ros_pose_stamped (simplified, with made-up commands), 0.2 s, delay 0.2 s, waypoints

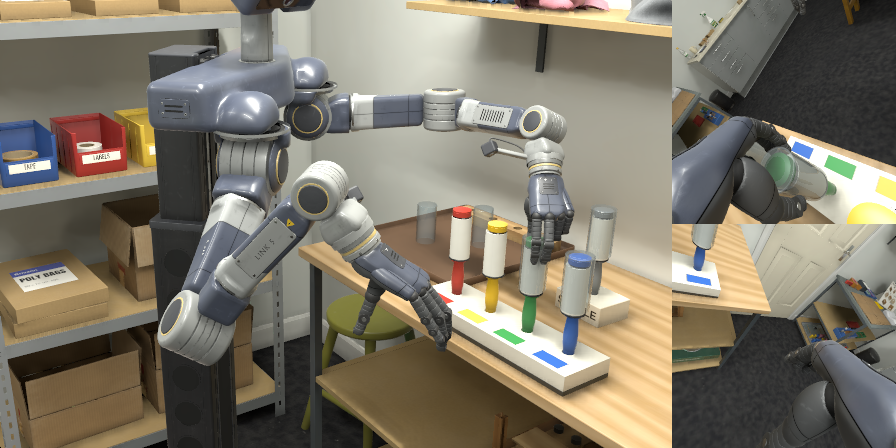R 363 -436 216, 0 0 -100, 100 0 0, 96, tips 15 -12 123, 21 106 124, 4 106 125, -13 107 122, -28 104 102. L 570 -55 207, 0 0 -100, -14 99 0, 51, tips 16 -12 124, 24 -78 125, 6 -78 126, -10 -43 56, -22 -41 51. Base. Camera 454 -1413 731, -18 92 -34, 98 19 1
right_pose: {position: {x: 0.3630, y: -0.4360, z: 0.2162}, orientation: {x: -0.707, y: -0.707, z: 0.000, w: 0.002}}
right_gripper: {position: 0.0960}
right_thumb: {thumb_x: 0.0149, thumb_y: -0.0120, thumb_z: 0.1231}
right_index: {index_x: 0.0211, index_y: 0.1056, index_z: 0.1242}
right_middle: {middle_x: 0.0039, middle_y: 0.1063, middle_z: 0.1253}
right_ring: {ring_x: -0.0125, ring_y: 0.1067, ring_z: 0.1216}
right_little: {little_x: -0.0281, little_y: 0.1044, little_z: 0.1022}
left_pose: {position: {x: 0.5703, y: -0.0546, z: 0.2070}, orientation: {x: 0.069, y: -0.998, z: 0.000, w: 0.001}}
left_gripper: {position: 0.0510}
left_thumb: {thumb_x: 0.0157, thumb_y: -0.0117, thumb_z: 0.1244}
left_index: {index_x: 0.0235, index_y: -0.0778, index_z: 0.1253}
left_middle: {middle_x: 0.0061, middle_y: -0.0776, middle_z: 0.1257}
left_ring: {ring_x: -0.0099, ring_y: -0.0430, ring_z: 0.0558}
left_little: {little_x: -0.0217, little_y: -0.0415, little_z: 0.0505}
base: {forward: 0.0000, left: 0.0000, turn_left: 0.000}

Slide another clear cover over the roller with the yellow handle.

right_pose: {position: {x: 0.3630, y: -0.4363, z: 0.2161}, orientation: {x: -0.707, y: -0.707, z: 0.000, w: 0.001}}
left_pose: {position: {x: 0.5688, y: -0.0464, z: 0.2472}, orientation: {x: 0.069, y: -0.998, z: 0.002, w: 0.001}}
left_gripper: {position: 0.0678}
left_thumb: {thumb_x: 0.0147, thumb_y: -0.0054, thumb_z: 0.1245}
left_index: {index_x: 0.0235, index_y: -0.0877, index_z: 0.1253}
left_middle: {middle_x: 0.0061, middle_y: -0.0884, middle_z: 0.1256}
left_ring: {ring_x: -0.0098, ring_y: -0.0406, ring_z: 0.0635}
left_little: {little_x: -0.0219, little_y: -0.0396, little_z: 0.0557}
base: {forward: 0.0005, left: -0.0003, turn_left: -0.001}
